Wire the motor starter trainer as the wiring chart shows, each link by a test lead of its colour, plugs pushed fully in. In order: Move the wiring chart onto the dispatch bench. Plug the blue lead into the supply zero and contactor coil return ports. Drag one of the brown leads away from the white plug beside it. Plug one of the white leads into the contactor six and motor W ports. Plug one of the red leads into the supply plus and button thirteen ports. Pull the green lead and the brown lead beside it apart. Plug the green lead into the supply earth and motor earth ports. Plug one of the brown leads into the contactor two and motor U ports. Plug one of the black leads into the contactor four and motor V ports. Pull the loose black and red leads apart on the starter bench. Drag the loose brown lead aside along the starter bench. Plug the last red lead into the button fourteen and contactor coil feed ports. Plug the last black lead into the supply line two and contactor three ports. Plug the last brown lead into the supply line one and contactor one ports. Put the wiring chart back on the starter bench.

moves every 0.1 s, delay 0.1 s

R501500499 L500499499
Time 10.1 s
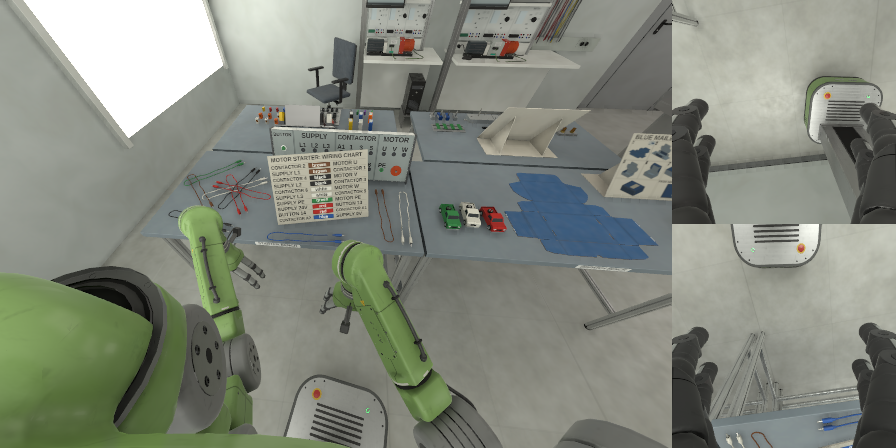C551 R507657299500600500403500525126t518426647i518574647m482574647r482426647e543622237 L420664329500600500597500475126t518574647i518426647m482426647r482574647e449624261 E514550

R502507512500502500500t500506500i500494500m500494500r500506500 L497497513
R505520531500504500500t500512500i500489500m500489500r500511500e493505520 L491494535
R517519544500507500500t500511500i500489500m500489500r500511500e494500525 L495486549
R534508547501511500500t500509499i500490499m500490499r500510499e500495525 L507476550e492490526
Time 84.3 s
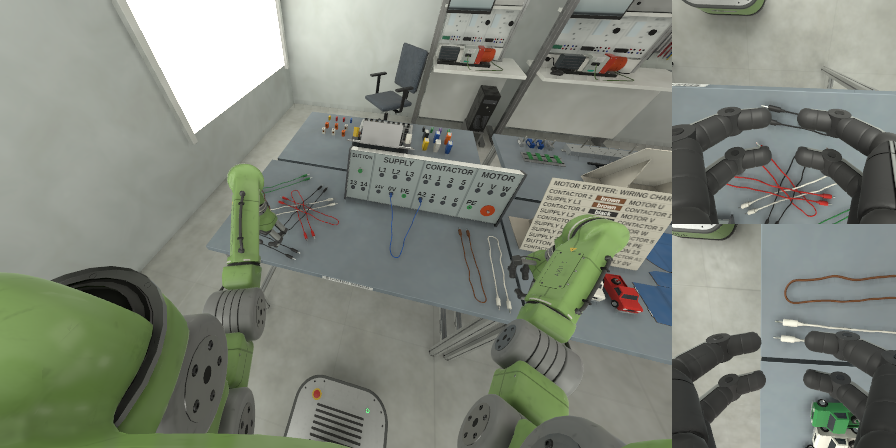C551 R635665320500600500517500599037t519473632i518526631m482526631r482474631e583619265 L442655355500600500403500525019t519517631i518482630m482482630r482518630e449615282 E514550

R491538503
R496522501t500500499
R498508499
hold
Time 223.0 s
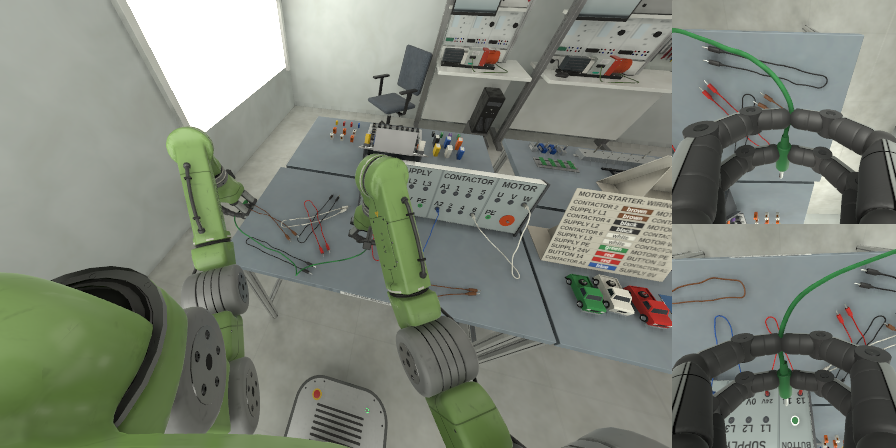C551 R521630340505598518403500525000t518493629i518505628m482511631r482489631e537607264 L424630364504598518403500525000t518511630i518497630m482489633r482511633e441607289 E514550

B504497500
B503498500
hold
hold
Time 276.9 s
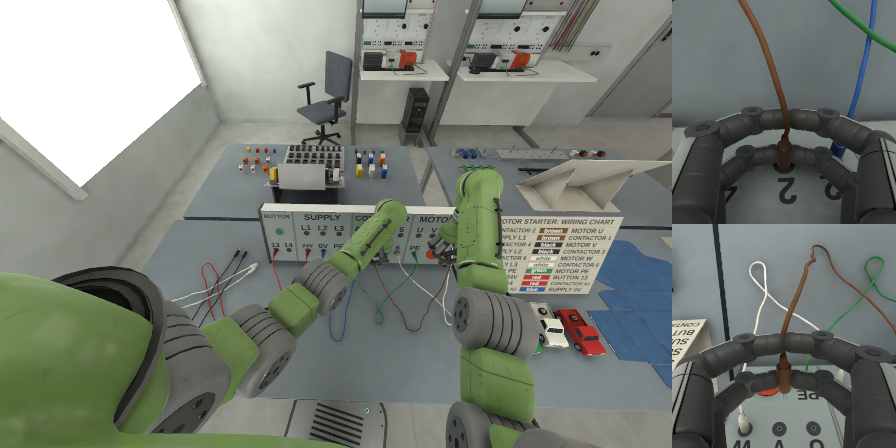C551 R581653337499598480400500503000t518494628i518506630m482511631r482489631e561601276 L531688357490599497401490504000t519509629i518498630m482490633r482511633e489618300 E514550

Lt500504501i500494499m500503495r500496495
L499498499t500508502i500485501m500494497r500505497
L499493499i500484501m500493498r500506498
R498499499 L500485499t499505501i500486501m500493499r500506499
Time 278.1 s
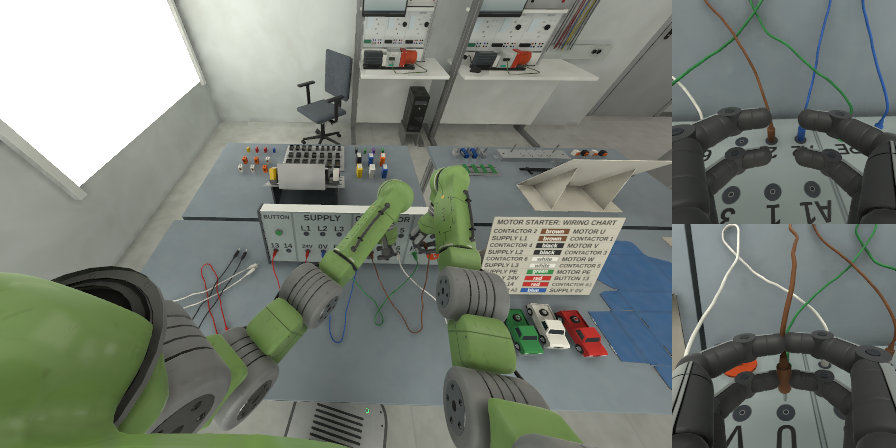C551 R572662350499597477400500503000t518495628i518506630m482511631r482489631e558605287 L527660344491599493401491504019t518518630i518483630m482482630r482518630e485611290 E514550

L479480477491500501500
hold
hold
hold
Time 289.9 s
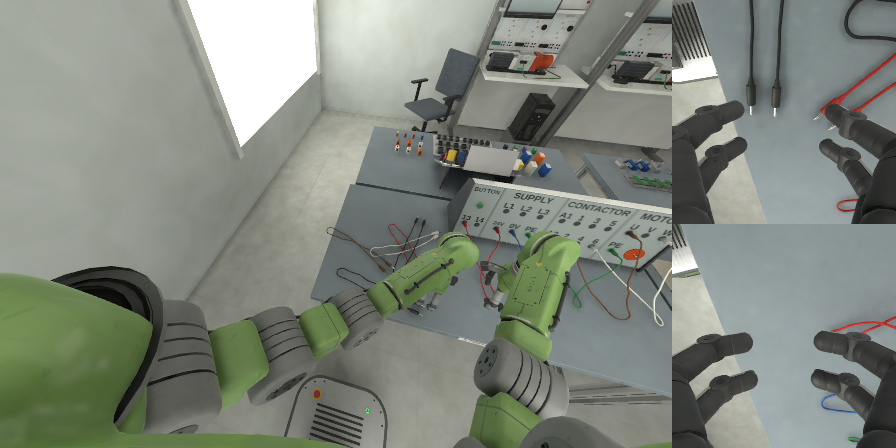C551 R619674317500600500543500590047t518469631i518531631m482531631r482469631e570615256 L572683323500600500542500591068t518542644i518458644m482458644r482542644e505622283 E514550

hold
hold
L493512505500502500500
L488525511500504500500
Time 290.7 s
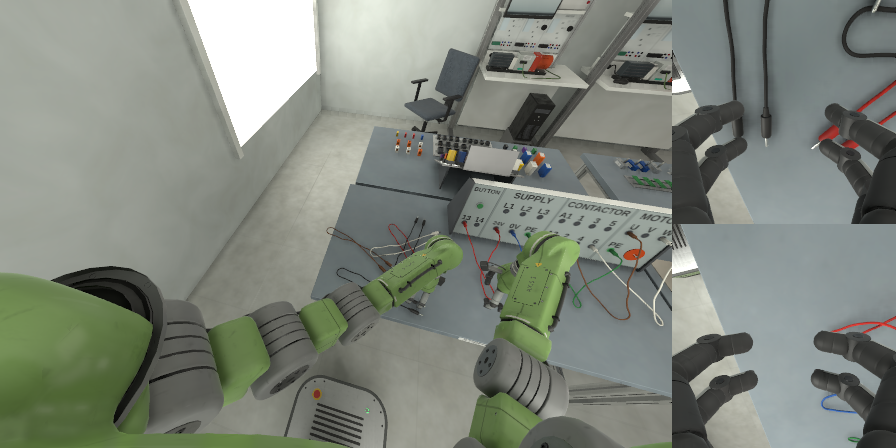C551 R619674317500600500543500590047t518469631i518531631m482531631r482469631e570615256 L568695328500600500547501588068t518542644i518458644m482458644r482542644e504623286 E514550

R499499499 L500512502
L501507503
hold
hold
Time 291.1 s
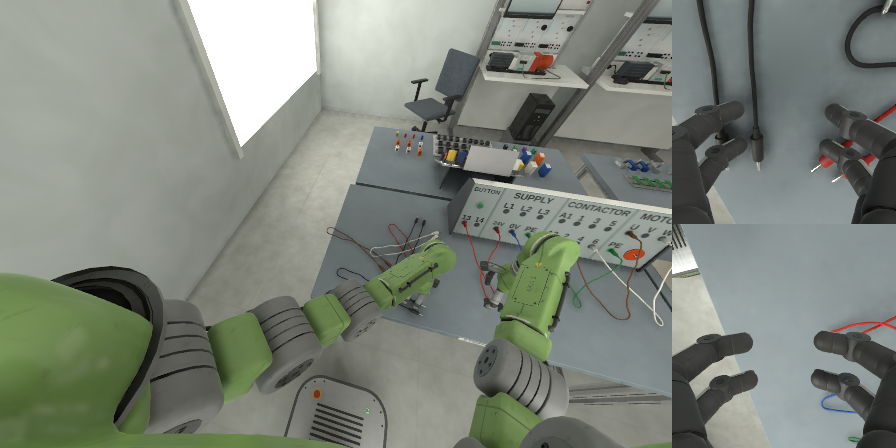C551 R619674317500600500543500590047t518469631i518531631m482531631r482469631e570616256 L567701330500600500548500588068t518542644i518458644m482458644r482542644e505622288 E514550

L499499499500500499500
R498499499 L498499499
hold
hold
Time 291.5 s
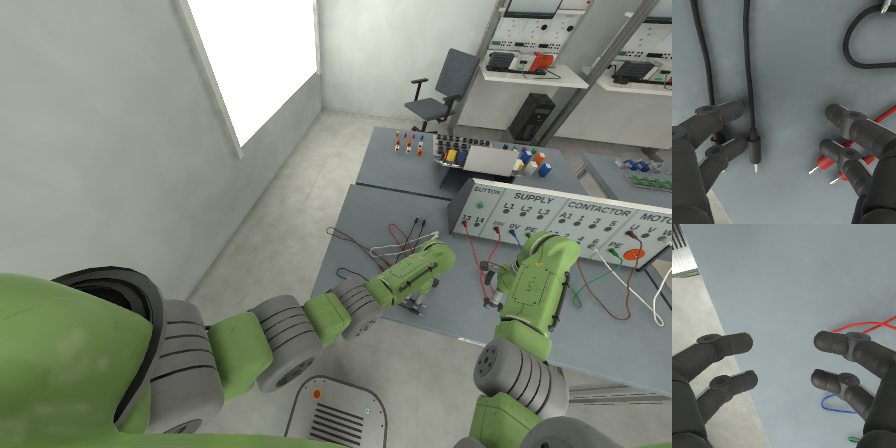C551 R619674317500600500543500590047t518469631i518531631m482531631r482469631e570616256 L567702330500600500548500588068t518542644i518458644m482458644r482542644e505622288 E514550

L499502499t500495495i500506493m500506493r500494493
L499505500t500490490i500511487m500512487r500489487
L499507500t500489488i500511488m500512488r500489488
L499507499t500492492i500510493m500510493r500490493
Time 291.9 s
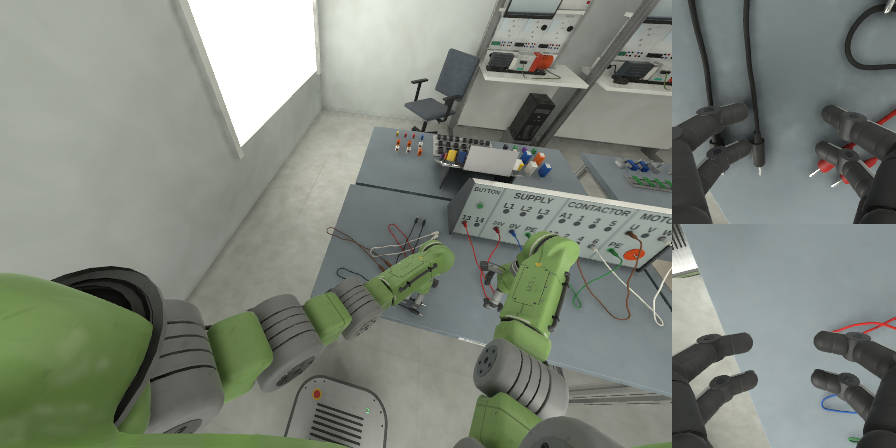C551 R619674317500600500543500590047t518469631i518531631m482531631r482469631e570616256 L567703331500600500548500588055t518536638i518465637m482465637r482535637e505621288 E514550

L498506498i500509498m500509498r500491498
L499504499t500497499i500511500m500512500r500488500
Lt500496500i500512500m500512500r500488500
Lt500495500i500512500m500512500r500488500
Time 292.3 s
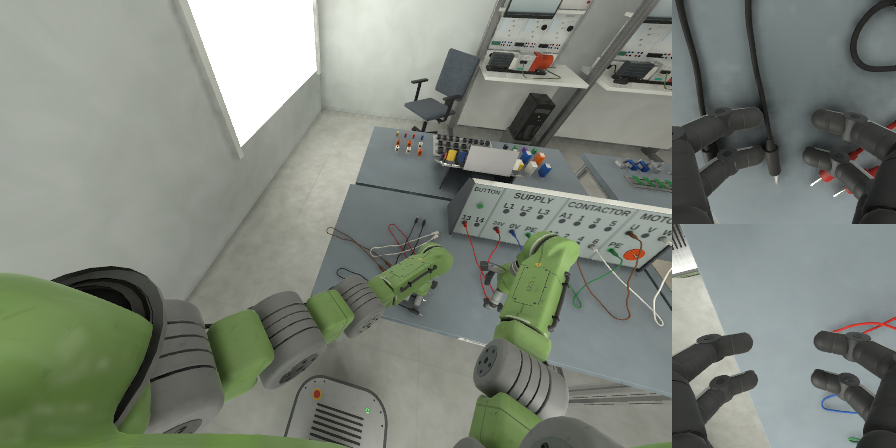C551 R619674317500600500543500590047t518469631i518531631m482531631r482469631e570616256 L567706331500600500548500588034t518528630i518477631m482478631r482522631e506620289 E514550

Lt500492500i500505500m500505500r500495500
Lt500488500i500505500m500505500r500495500
Lt500489500m500499500r500500499
Lt500500499i500504498m500504498r500496498
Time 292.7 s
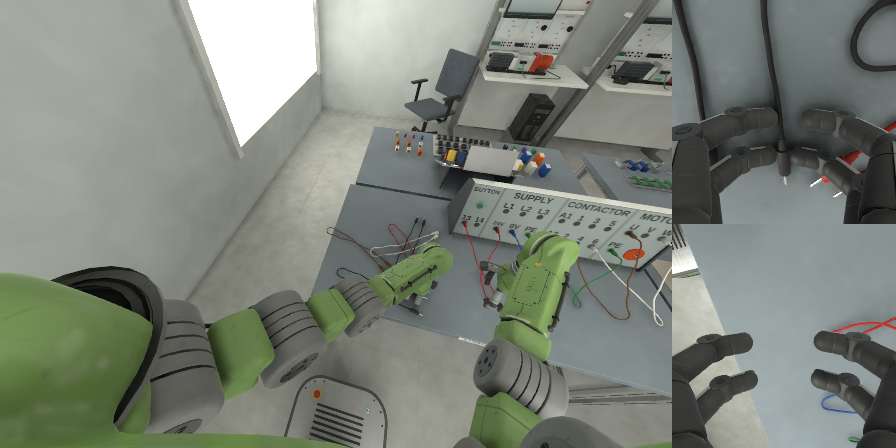C551 R619674317500600500543500590047t518469631i518531631m482531631r482469631e570616256 L568706331500600500548500588015t518518631i518487631m482487631r482513631e506620289 E514550

Lt500499497i500510495m500512495r500488495
L498498499t500495496i500514492m500517492r500483492
L498494499t500493496i500513493m500517491r500483491
L498486499t500494498m500517491r500482491
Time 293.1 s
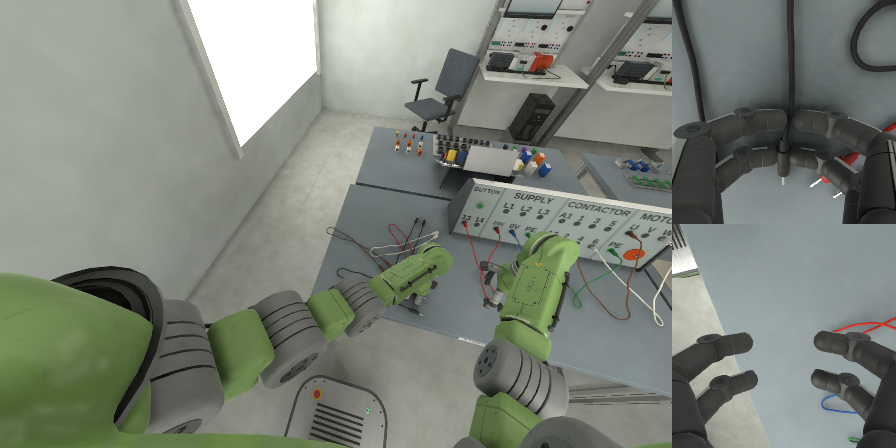C551 R619674317500600500543500590047t518469631i518531631m482531631r482469631e570616256 L567706331500600500548500588001t518513628i518496627m482489630r482512630e506620289 E514550

L498474499i500509496m500518491
L493466501r500481491
L481464505t500494498i500510495m500519490r500481490
R491500498 L466467510500499500500i500510494r500480489
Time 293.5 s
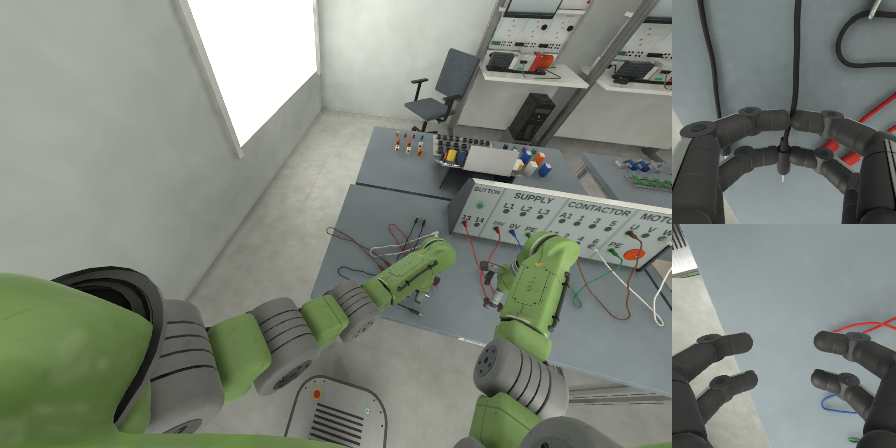C551 R619674317500600500543500590047t518469631i518531631m482531631r482469631e570616256 L567697331501600500548499588000t518512628i518497628m482489631r482512632e503623287 E514550

R473503497 L454472515499498501500t500493496m500519489r500479488
R456506496500501500500 L447477517499497501500i500511493m500520489
R449508495500502500500 L444479518
R448508495500502500500 L444480518500498501500
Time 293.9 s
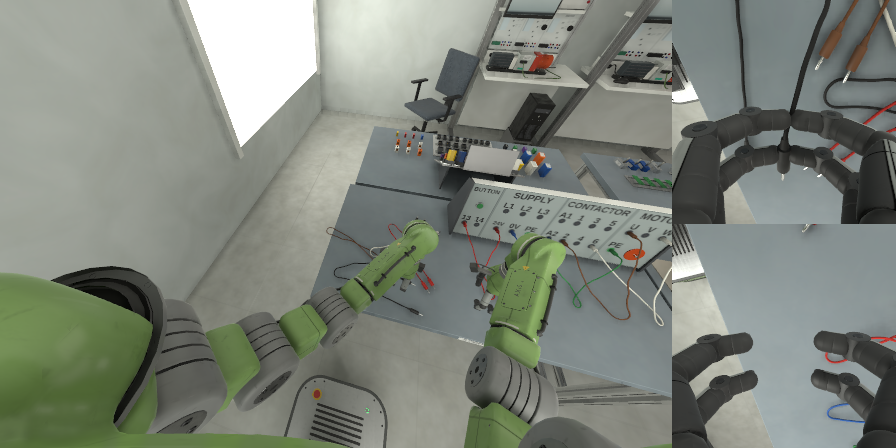C551 R609676316500600500543500590047t518469631i518531631m482531631r482469631e564618252 L550685336501600500546499589000t518511629i518498628m482489632r482512632e491630286 E514550

R449509495500502500500 L445480518500497501500
R450509495500502501500e481505482 L454483515e486502502
R450509495500502501500 L474491509499499501500e490501504
R450509495500502501500 L491497503e498500503
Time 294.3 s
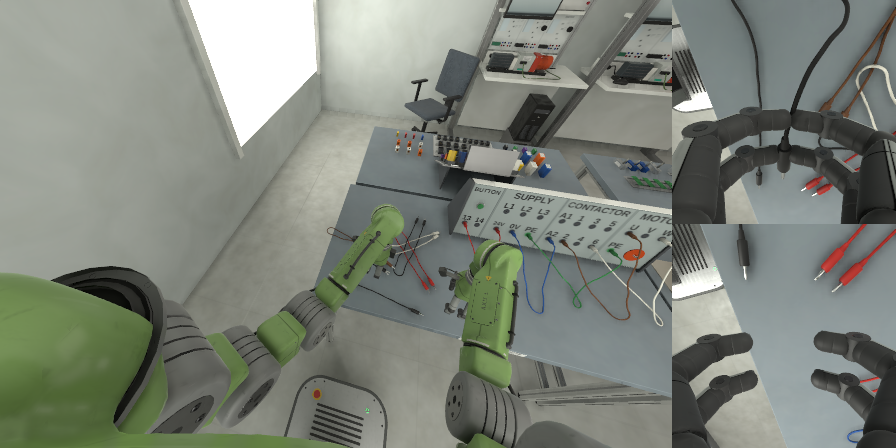C551 R589680314501600500546499589047t518469631i518531631m482531631r482469631e556622244 L529677344501600501543499590000t518511629i518498628m482490632r482512633e481633286 E514550

R450509495
R457507495500501501500
R476503497500501501500
hold
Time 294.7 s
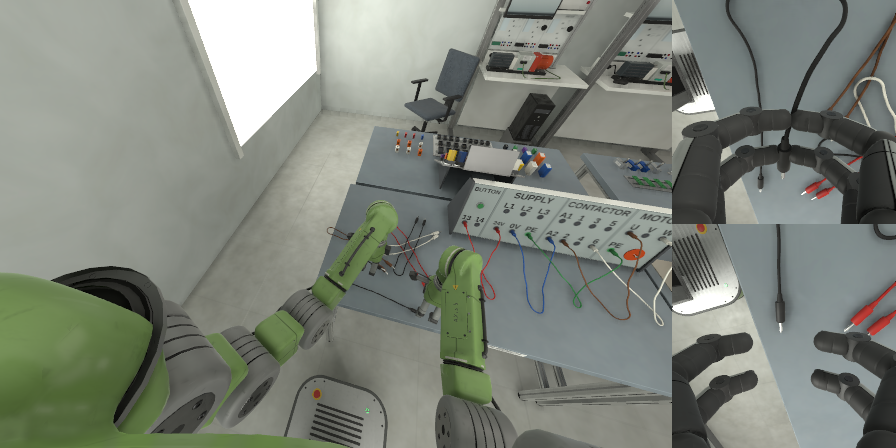C551 R569683313501600500548499588047t518469631i518531631m482531631r482469631e550624237 L527676345500600500543500590000t518511629i518498628m482490632r482512633e480633286 E514550

R499500499
hold
hold
hold
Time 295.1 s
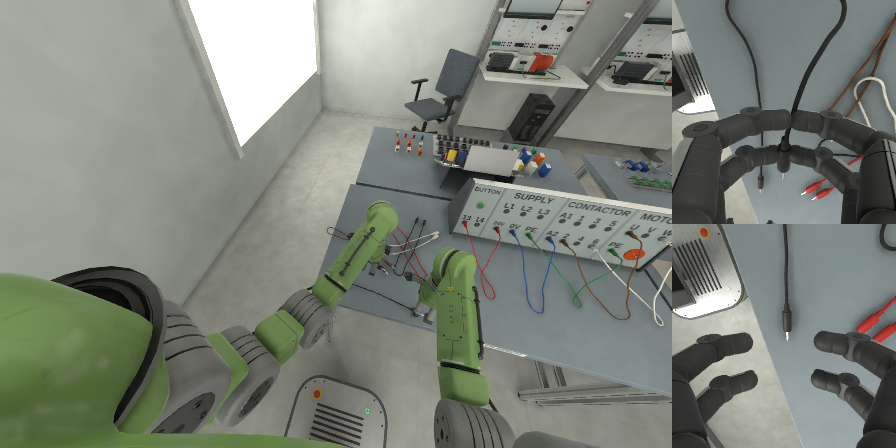C551 R567683312500600500548500587047t518469631i518531631m482531631r482469631e550625237 L527677345500600500543500590000t518511629i518498628m482490632r482512633e480633286 E514550

hold
hold
hold
hold
R493516505t500502500i500496500m500496500r500504500
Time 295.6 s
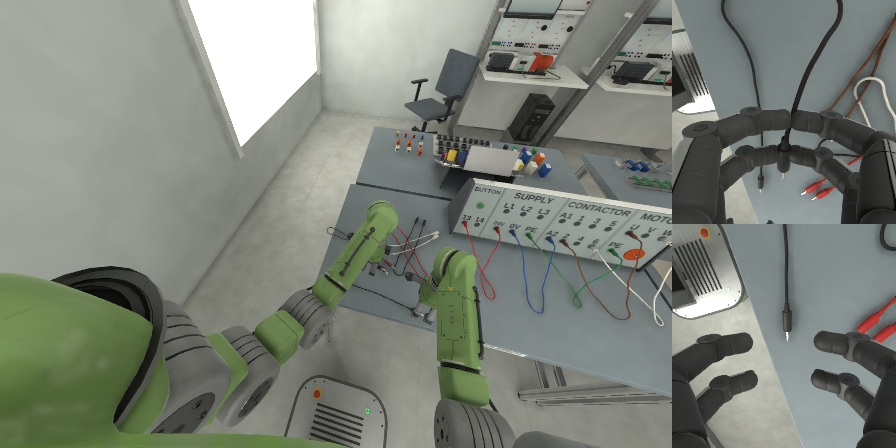C551 R567683312500600500548500588047t518469631i518531631m482531631r482469631e550624237 L527677345500600500543500590000t518511629i518498628m482490632r482512633e480633286 E514550

R487532510500499500500t500508500i500491500m500491500r500509500
R485539511t500501500i500498500m500499500r500502500
R487536510t500503498i500494498m500494498r500506498
R492530505t500501500i500497500m500497500r500503500
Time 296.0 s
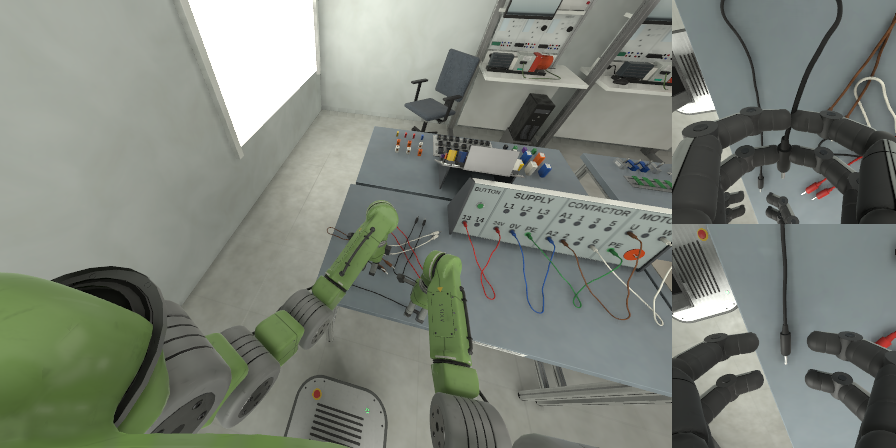C551 R563694316500600499548501588036t518473631i518526631m482525631r482474631e550629240 L527677345500600500543500590000t518511628i518498628m482490632r482512633e480633286 E514550

R496523501t500504500i500495500m500495500r500505500 L499499499
R499517499t500504501
R500511499t500504500e500501502
R500505499t500500499i500498499m500498499r500502499e500499502
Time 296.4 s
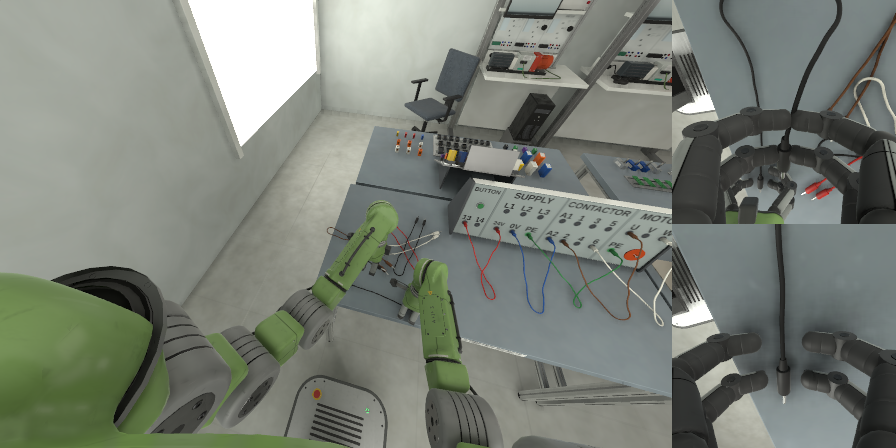C551 R561705317500600499548501588029t518476631i518521630m482521630r482478631e550633241 L527677345500600500543500590000t518511628i518498628m482490632r482512633e480633286 E514550

Rt500503498i500492497m500492497r500508497e500500501
Rt500507496i500487494m500487494r500513494
Rt500508497i500488495m500488495r500513495
Rt500498503i500507503m500507503r500494503
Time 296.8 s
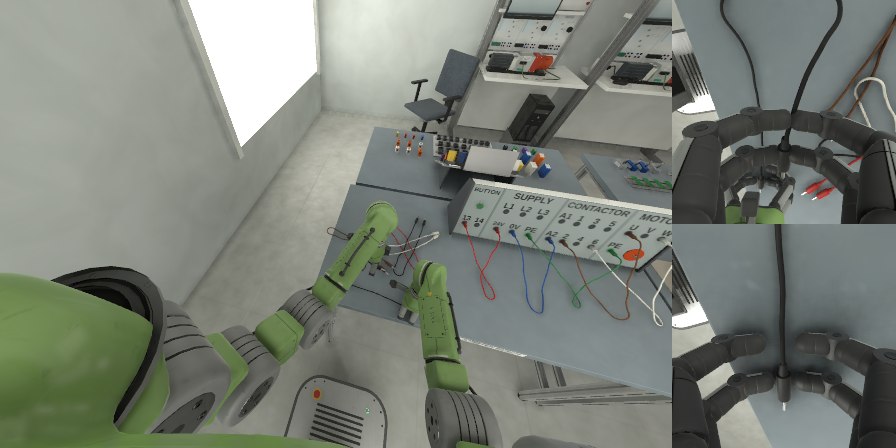C551 R561707317500600500548500588017t518481628i518514627m482514627r482486627e550633242 L527677345500600500543500590000t518511628i518498628m482490632r482512633e480633286 E514550

Rt500500504i500502505m500505504r500495504
R499500499t500502503i500500504
R499502498t500505502i500497502m500502502
Rt500505501i500497501
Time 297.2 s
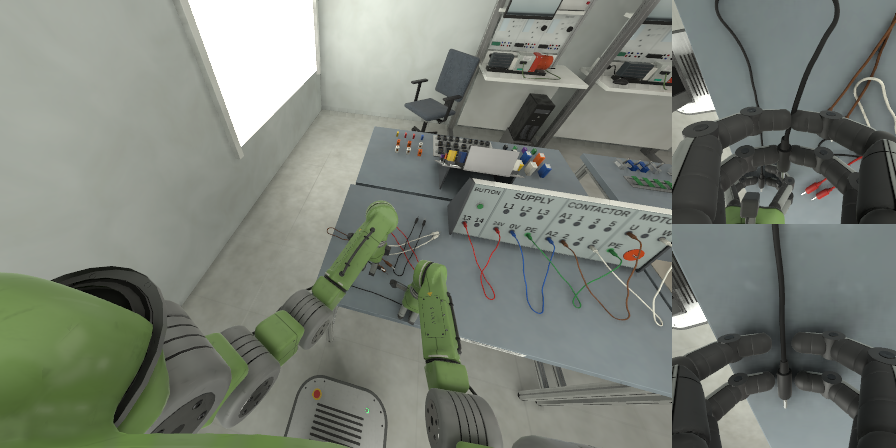C551 R561706318500600500548500588013t518484630i518513630m482517630r482484630e550633242 L527677345500600500543500590000t518511628i518498628m482490632r482512633e480633286 E514550

Rt500501499i500498499m500497499r500503499
Rt500504497i500492496m500491496r500509496
Rt500507496i500488493m500486494r500514494
Rt500507497i500489494m500488495r500512495
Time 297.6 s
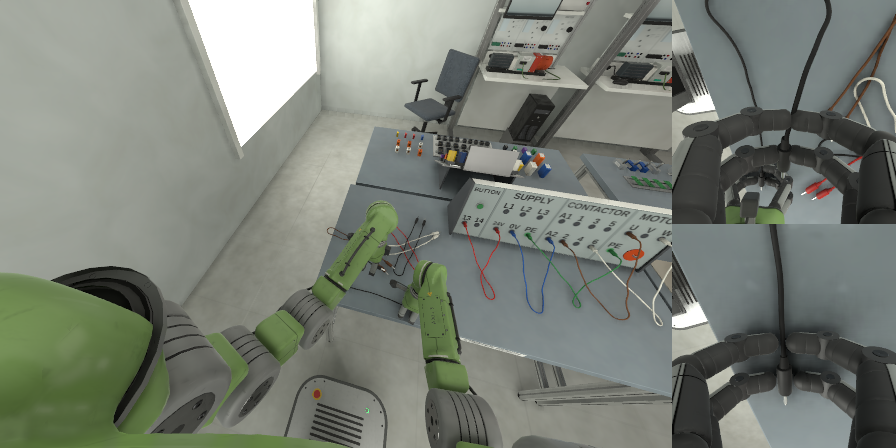C551 R561706317500600500548500588004t518489628i518509628m482514628r482487628e550633242 L527677345500600500543500590000t518511628i518498628m482490632r482512633e480633286 E514550

Rt500506498m500489495r500511495
Ri500490495m500489495r500511495
R499497499t500506498m500488495r500512495
R499492499t500506497i500489494
